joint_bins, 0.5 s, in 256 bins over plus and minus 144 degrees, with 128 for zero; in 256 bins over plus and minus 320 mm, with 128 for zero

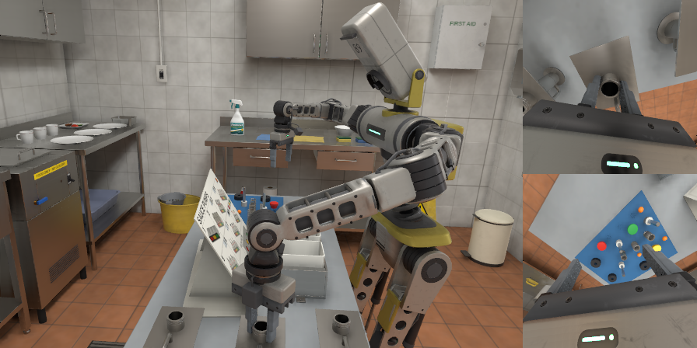R joints 121 92 -116 125 -88 95 -105, 311 -380 232, 0 0 -100, 67 74 0, 110. L joints 92 52 -115 59 -76 71 -129, 521 446 119, 0 0 -100, -73 69 0, 33. Torso joints 465. Base. Camera 629 1033 607, -16 -94 -29, -99 16 2

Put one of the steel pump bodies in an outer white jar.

128 128 128 128 128 128 128 255 136 130 126 137 127 132 142 54 128 128 128 128
